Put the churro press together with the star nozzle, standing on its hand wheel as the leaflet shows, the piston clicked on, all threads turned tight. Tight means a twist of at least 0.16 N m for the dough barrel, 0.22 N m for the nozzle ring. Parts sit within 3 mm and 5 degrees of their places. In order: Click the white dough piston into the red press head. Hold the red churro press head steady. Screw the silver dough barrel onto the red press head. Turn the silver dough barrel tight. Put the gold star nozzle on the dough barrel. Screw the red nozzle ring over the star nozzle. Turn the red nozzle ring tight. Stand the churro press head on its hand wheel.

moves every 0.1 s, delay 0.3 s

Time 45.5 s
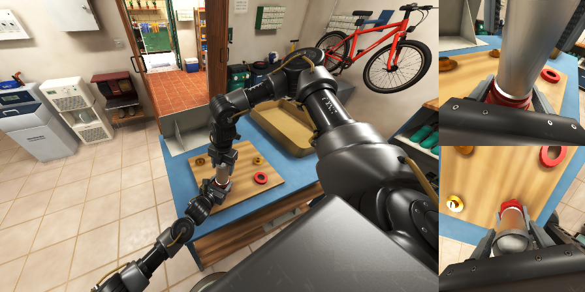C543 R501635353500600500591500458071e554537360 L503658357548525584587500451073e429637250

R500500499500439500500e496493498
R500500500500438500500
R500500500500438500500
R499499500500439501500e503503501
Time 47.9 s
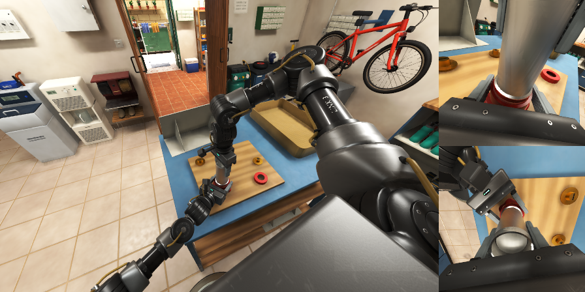C543 R501636353500600500451500587058e554537360 L503658357548525584587500451073e429637250

R499500501500562500500
R499500501501562500500
R499500501501561500500
R500500501501561500500e503505501
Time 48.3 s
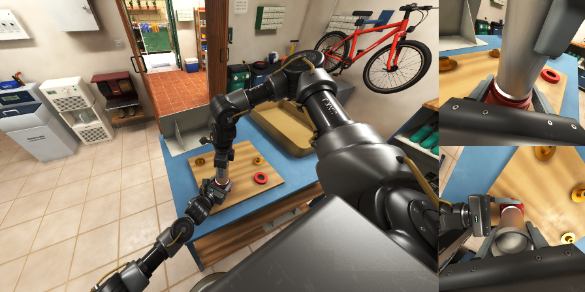C543 R501636353500600500531500595058e554539361 L503658357548526584587500451073e429637250

R500500501501561500500
R500500501501561500500e500502500
R500500501501561500500
R500500501500561500500
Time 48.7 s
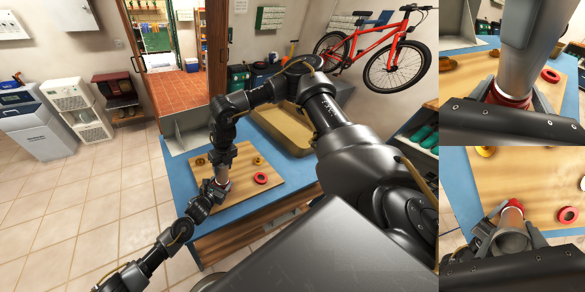C543 R501636353500600499591500541058e555541361 L503658357548526584587500451073e429637250

R500500501500561500500
R500500501500561500500e497495499
R500500501500562500500
R500500501500561500500e498496499
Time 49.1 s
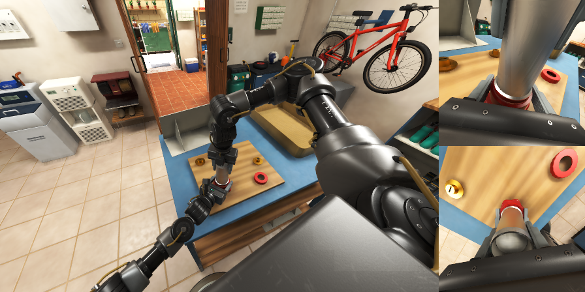C543 R501636353500600500592500461058e556543361 L504658357548526584587500451073e429637250

R501500501500561500500
R501500500500561500500
R501500500501557500500
R500500500500539500500e500500500
